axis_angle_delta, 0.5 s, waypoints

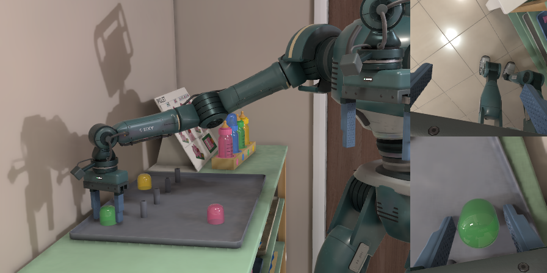R 582 -410 25, 0 0 -100, 53 -85 1, 60. L 367 273 292, 0 0 -100, 0 -100 0, 110. Base. Camera 1007 837 468, -49 -85 -19, -86 51 -3

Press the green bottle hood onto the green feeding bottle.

right position: 0.0 0.0 0.0; gripper: 3.6
base: 0.0 0.0 0.0
